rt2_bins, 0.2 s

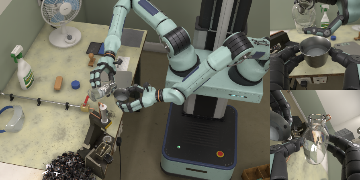R 420 -531 225, 98 7 -18, 19 -53 82, 61, tips 0 -41 176, 15 41 177, -15 43 177. L 397 -437 151, 1 -95 -31, -100 0 -1, 65, tips 0 46 176, 15 -44 178, -15 -40 178. Camera 1532 -130 1476, -66 -14 -73, -20 98 -1

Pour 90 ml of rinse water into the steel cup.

0 128 128 128 128 128 128 178 128 128 128 128 128 128 128 128 128 128 128 128 128 128 128 170 128 128 128 128 128 128 128 128 128
